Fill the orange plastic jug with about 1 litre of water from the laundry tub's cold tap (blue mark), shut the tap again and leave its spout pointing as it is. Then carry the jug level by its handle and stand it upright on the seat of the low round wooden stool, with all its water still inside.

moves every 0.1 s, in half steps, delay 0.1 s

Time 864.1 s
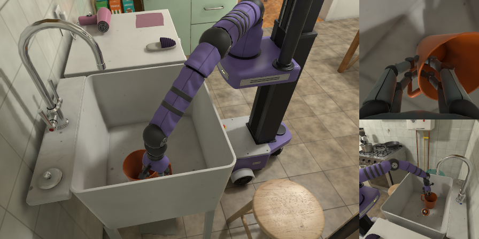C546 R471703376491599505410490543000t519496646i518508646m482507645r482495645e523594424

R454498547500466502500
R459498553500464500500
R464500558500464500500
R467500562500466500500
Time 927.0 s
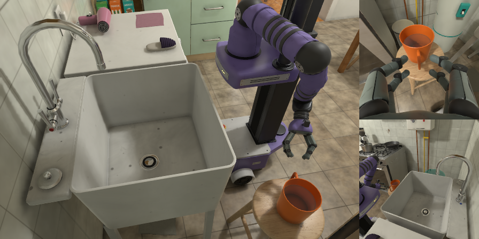C546 R617711402484558420402500519045t518470646i518530647m482530647r482470647e599604417

hold
hold
R502500502
hold
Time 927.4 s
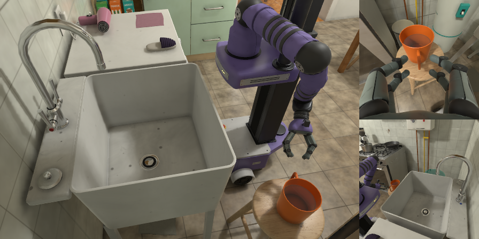C546 R617711402484558420402500519045t518470646i518530647m482530647r482470647e599604417

hold
R500500500
hold
hold
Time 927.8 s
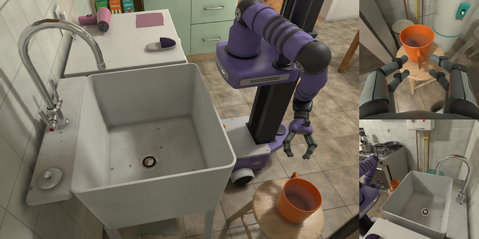C546 R618711402484558420402500519045t518470646i518530647m482530647r482470647e599605417

hold
hold
R500500500
hold
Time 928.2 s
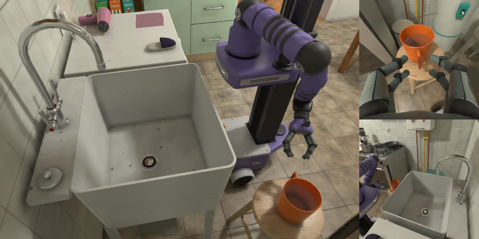C546 R618711402484558420402500519045t518470646i518530647m482530647r482470647e599605417

hold
hold
hold
hold
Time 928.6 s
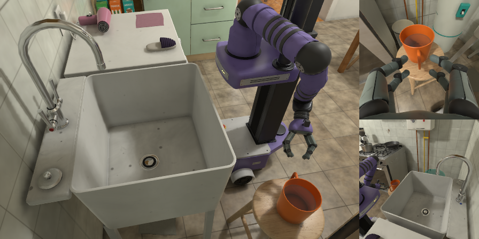C546 R618711402484558420402500519045t518470646i518530647m482530647r482470647e599605417

hold
hold
hold
hold
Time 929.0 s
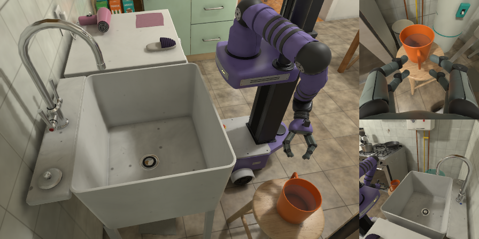C546 R618711402484558420402500519045t518470646i518530647m482530647r482470647e599605417

done
